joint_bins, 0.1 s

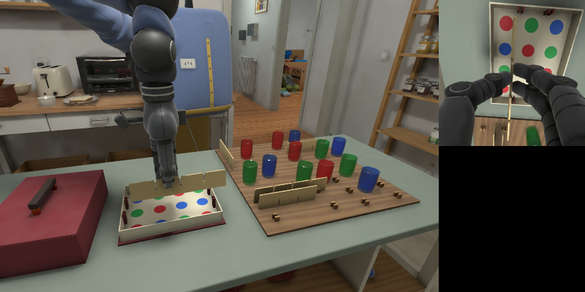R joints 125 42 -130 108 -67 19 -21, 747 -304 120, 1 0 -100, -99 14 -1, 0, tips 0 -11 176, 15 9 178, -15 9 178. Torso joints 601. Base. Camera 1199 -388 404, -82 39 -42, 42 91 1

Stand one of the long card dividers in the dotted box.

122 132 134 128 124 123 126 1 128 128 128 128 128 128 128 128 128 129 128 128 128
